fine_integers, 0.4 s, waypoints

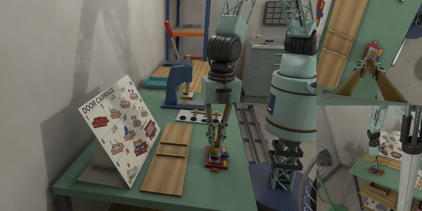R 460 616 876, 0 0 -100, -97 -25 0, 15. Base. Camera 505 1465 1338, 19 -91 -36, -98 -20 -1
46014,61608,87618,-24797,19270,50,1467,0,0,0

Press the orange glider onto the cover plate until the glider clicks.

46009,61577,86769,-24807,19281,50,748,1,11,0
